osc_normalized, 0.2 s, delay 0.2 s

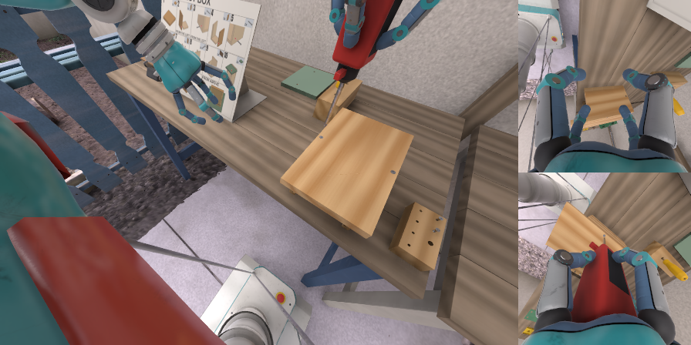R 413 88 1155, -1 2 -100, 99 -17 -1, 34, tips 0 -25 122, 22 0 122, 0 23 122, -26 0 122. L 353 311 997, 31 -41 -86, 62 77 -14, 70, tips 0 42 123, 42 0 123, 0 -42 123, -42 0 123. Base. Head 35 55. Camera 135 42 1226, 47 33 -82, 57 -82 0

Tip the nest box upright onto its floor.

[-0.004, -0.029, 0.013, 0.000, 0.000, 0.000, 0.69, 0.000, 0.000, 0.000, 0.000, 0.000, 0.000, 0.000, 0.000, 0.000, 0.000, 0.000, 0.000, -0.009, -0.019, 0.000, -0.023, -0.015, 0.014, -0.03, 0.000, -0.025, 0.000, -0.029, 0.000, 0.002, 0.000, 0.023, 0.000, 0.027, 0.000, 0.002, 0.000, 0.000, 0.000, 0.000, 0.000]
